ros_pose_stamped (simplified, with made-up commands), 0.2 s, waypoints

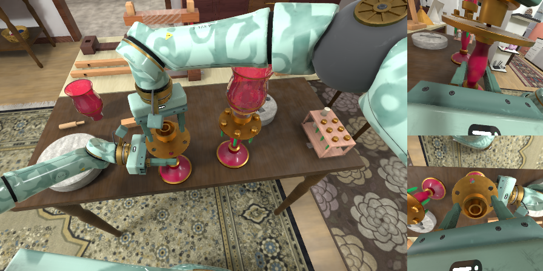R 424 139 212, 0 0 -100, -48 88 0, 70. L 427 136 97, 16 -98 -11, -99 -16 0, 38. Base. Camera 136 9 599, 59 7 -80, 12 -99 0
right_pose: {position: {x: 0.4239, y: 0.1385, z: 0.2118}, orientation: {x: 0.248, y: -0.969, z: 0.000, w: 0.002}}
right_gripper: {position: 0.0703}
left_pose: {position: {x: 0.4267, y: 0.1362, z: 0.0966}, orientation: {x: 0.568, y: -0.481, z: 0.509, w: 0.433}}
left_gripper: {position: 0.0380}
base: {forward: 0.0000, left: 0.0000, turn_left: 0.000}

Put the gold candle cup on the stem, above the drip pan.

right_pose: {position: {x: 0.4232, y: 0.1386, z: 0.2119}, orientation: {x: 0.254, y: -0.967, z: 0.000, w: 0.002}}
left_pose: {position: {x: 0.4273, y: 0.1365, z: 0.0965}, orientation: {x: 0.568, y: -0.481, z: 0.509, w: 0.432}}
left_gripper: {position: 0.0280}
base: {forward: 0.0001, left: 0.0001, turn_left: 0.000}
